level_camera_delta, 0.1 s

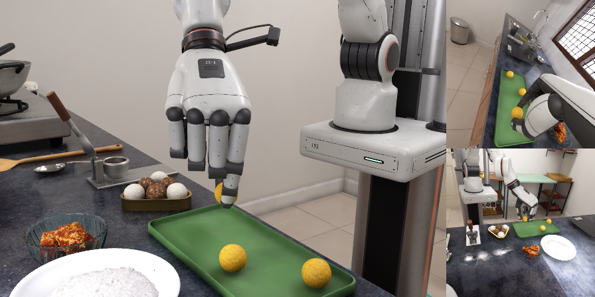R 3 239 631, 0 100 -1, 13 -1 -99, 14, tips 21 41 177, 21 90 179, 9 62 98, -14 57 88, -30 56 79. Camera 309, 0 28 96, 100 0 0

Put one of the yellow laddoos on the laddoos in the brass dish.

R464478541500527500486t501506499i500495499m500500497r500501497l500501497
